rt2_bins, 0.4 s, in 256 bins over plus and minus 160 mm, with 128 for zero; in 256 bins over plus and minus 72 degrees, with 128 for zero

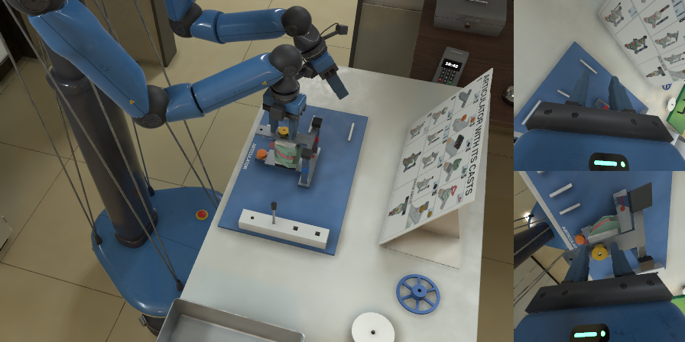R 449 46 145, 0 0 -100, 100 -8 0, 41. L 540 220 163, 57 0 -82, 51 -79 35, 38. Base. Camera 769 -832 1157, -26 56 -78, 92 39 -2

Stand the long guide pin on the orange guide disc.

0 140 83 147 114 115 163 152 128 128 128 128 128 128 152 128 128 128
